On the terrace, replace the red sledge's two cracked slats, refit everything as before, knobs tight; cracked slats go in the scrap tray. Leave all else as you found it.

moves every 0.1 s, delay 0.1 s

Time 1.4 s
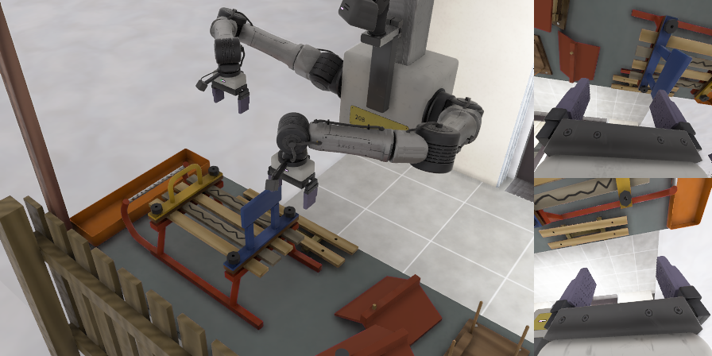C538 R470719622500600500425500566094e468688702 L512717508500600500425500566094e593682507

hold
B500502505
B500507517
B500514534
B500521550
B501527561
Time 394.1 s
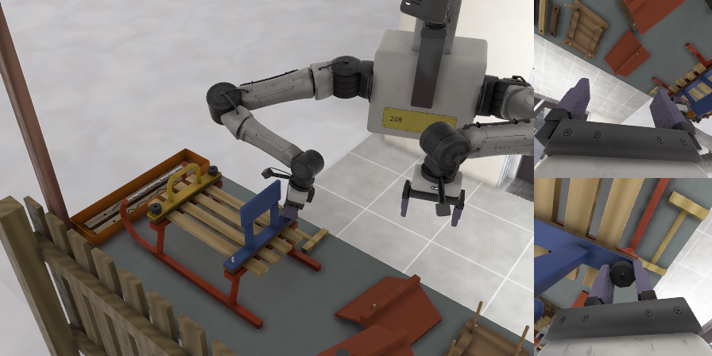C538 R512775559473596506522500598032e466710609 L583700469500600500405500532094e658667499

hold
R501500499500500500500
hold
R500500500500497500500
R500500501500480500500
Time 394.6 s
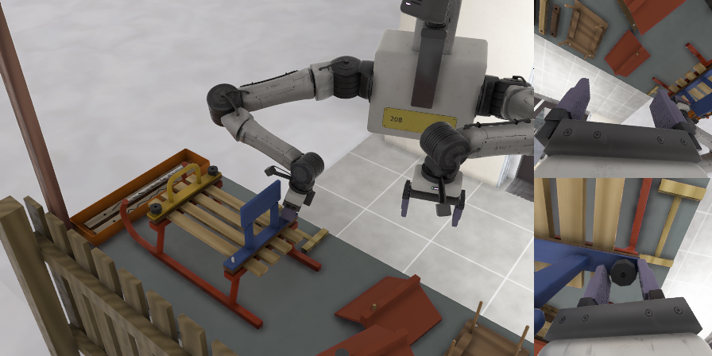C538 R513775558474596509534500594044e467710608 L584700468500600500405500532094e658667499

R500500501500460500500
R500501501500449500500
R500500501500446500500e497492520
R500500501500446500500
R499500500500446500500
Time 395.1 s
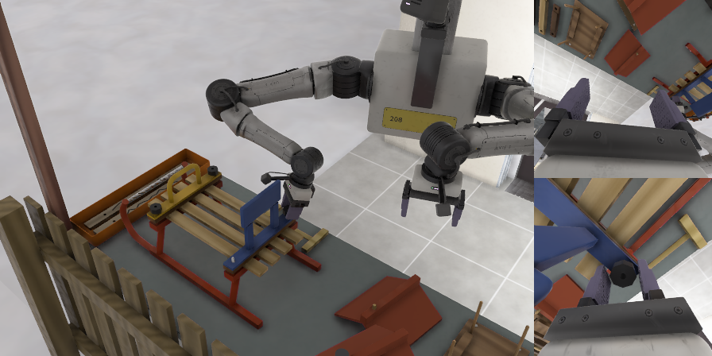C538 R513775558474596491468500595044e465708614 L583700469500600500405500532094e658667499

R499500501501446500500
R499500501500446500500
R499500500500447500500
R499500500500448500500
R500500500500449500500
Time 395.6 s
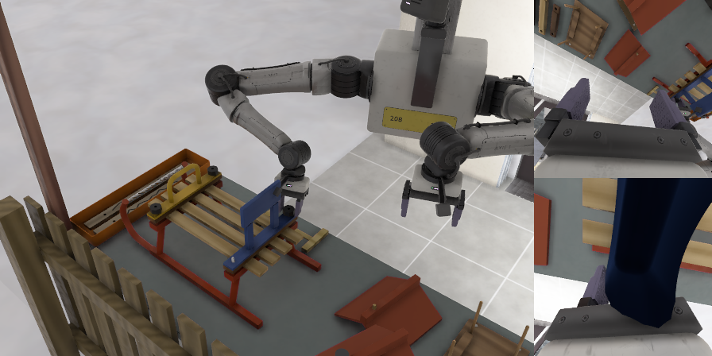C538 R512775559493596474404500526044e465705629 L583700469500600500405500532094e658667499

R500500500500450501479
R499500500500463501500
R500499499500482500500
hold
R500500500
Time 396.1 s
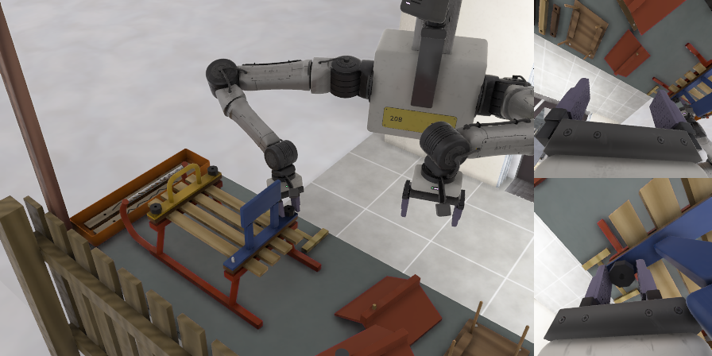C538 R512775559511596475409500458035e465703635 L583700468500600500405500532094e658667499

hold
hold
R500500500500512500500e499497497
R500500500500532500500
R500500500500545500500
